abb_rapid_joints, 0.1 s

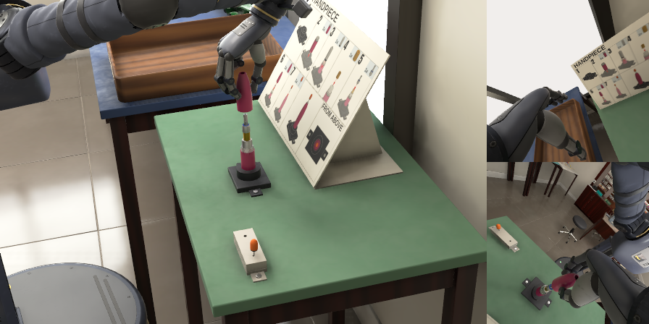R joints 124 49 -131 82 128 -115 -156, 451 -380 205, 0 0 -100, -100 -2 0, 21, tips 15 27 124, 24 63 125, 6 64 125, -10 43 56, -22 42 51. L joints 115 15 -82 97 79 -96 80, 508 -24 334, 0 0 -100, -100 0 0, 96, tips 15 12 123, 21 -106 124, 4 -106 125, -13 -107 122, -28 -104 102. Torso joints 604. Base. Camera -37 -1609 822, 31 80 -51, 92 -39 -6
T_ROB_R: MoveAbsJ [124.3,49.0,-130.8,81.8,127.8,-115.2,-156.2], vmax, fine, tool0;
T_ROB_R: g_MoveTo 21.4;
T_ROB_R: Set_thumb [14.7,26.9,124.0];
T_ROB_R: Set_index [23.7,63.1,125.2];
T_ROB_R: Set_middle [5.8,63.6,125.2];
T_ROB_R: Set_ring [-10.0,43.0,56.0];
T_ROB_R: Set_little [-21.9,41.9,51.2];
T_ROB_L: MoveAbsJ [115.0,15.2,-82.2,96.7,79.0,-95.8,80.2], vmax, fine, tool0;
T_ROB_L: g_MoveTo 96.0;
T_ROB_L: Set_thumb [15.1,12.0,123.1];
T_ROB_L: Set_index [21.1,-105.7,124.2];
T_ROB_L: Set_middle [4.0,-106.2,125.3];
T_ROB_L: Set_ring [-12.5,-106.9,121.6];
T_ROB_L: Set_little [-28.1,-104.4,102.2];
Set_torso [604.1];
Set_base [0.0,0.0,0.0];

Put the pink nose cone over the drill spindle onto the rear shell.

T_ROB_R: MoveAbsJ [123.7,49.2,-130.7,82.2,127.6,-114.5,-156.0], vmax, fine, tool0;
T_ROB_R: g_MoveTo 7.0;
T_ROB_R: Set_thumb [16.1,43.4,119.9];
T_ROB_R: Set_index [22.3,54.2,122.3];
T_ROB_R: Set_middle [6.3,56.6,122.6];
T_ROB_R: Set_ring [-10.1,43.2,55.8];
T_ROB_R: Set_little [-21.3,41.1,50.8];
